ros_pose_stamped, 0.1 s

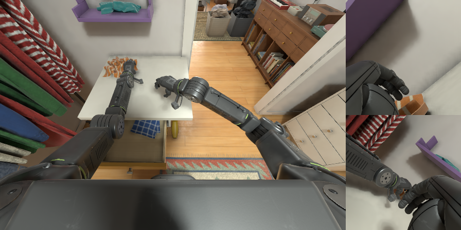R 511 55 932, 31 35 -88, 59 66 47, 40, tips 12 13 105, 17 65 105, 3 66 105, -11 66 102, -23 68 92. L 801 256 850, 75 4 -66, -66 -4 -75, 34, tips 13 -16 105, 17 -63 105, 3 -63 105, -11 -63 102, -24 -64 92. Base. Head 0 57. Camera 124 1 1329, 54 0 -84, 0 -100 0
right_pose: {position: {x: 0.5107, y: 0.0554, z: 0.9318}, orientation: {x: 0.348, y: 0.906, z: 0.226, w: 0.084}}
right_gripper: {position: 0.0401}
right_thumb: {thumb_x: 0.0123, thumb_y: 0.0129, thumb_z: 0.1046}
right_index: {index_x: 0.0173, index_y: 0.0653, index_z: 0.1051}
right_middle: {middle_x: 0.0031, middle_y: 0.0659, middle_z: 0.1053}
right_ring: {ring_x: -0.0106, ring_y: 0.0661, ring_z: 0.1022}
right_little: {little_x: -0.0228, little_y: 0.0681, little_z: 0.0916}
left_pose: {position: {x: 0.8006, y: 0.2559, z: 0.8502}, orientation: {x: -0.663, y: 0.626, z: -0.284, w: 0.296}}
left_gripper: {position: 0.0343}
left_thumb: {thumb_x: 0.0125, thumb_y: -0.0160, thumb_z: 0.1045}
left_index: {index_x: 0.0173, index_y: -0.0629, index_z: 0.1052}
left_middle: {middle_x: 0.0033, middle_y: -0.0629, middle_z: 0.1053}
left_ring: {ring_x: -0.0107, ring_y: -0.0631, ring_z: 0.1023}
left_little: {little_x: -0.0236, little_y: -0.0645, little_z: 0.0916}
base: {forward: 0.0000, left: 0.0000, turn_left: 0.000}
head: {pan: 0.001, tilt: 1.000}

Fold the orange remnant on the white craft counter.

right_pose: {position: {x: 0.5108, y: 0.0549, z: 0.9314}, orientation: {x: 0.348, y: 0.906, z: 0.226, w: 0.084}}
right_gripper: {position: 0.0400}
right_thumb: {thumb_x: 0.0126, thumb_y: 0.0137, thumb_z: 0.1046}
right_index: {index_x: 0.0173, index_y: 0.0657, index_z: 0.1051}
right_middle: {middle_x: 0.0031, middle_y: 0.0655, middle_z: 0.1053}
right_ring: {ring_x: -0.0106, ring_y: 0.0657, ring_z: 0.1022}
left_pose: {position: {x: 0.8046, y: 0.2548, z: 0.8505}, orientation: {x: -0.698, y: 0.590, z: -0.264, w: 0.308}}
left_gripper: {position: 0.0347}
left_thumb: {thumb_x: 0.0121, thumb_y: -0.0150, thumb_z: 0.1041}
left_index: {index_x: 0.0174, index_y: -0.0628, index_z: 0.1052}
left_ring: {ring_x: -0.0108, ring_y: -0.0637, ring_z: 0.1021}
left_little: {little_x: -0.0235, little_y: -0.0643, little_z: 0.0916}
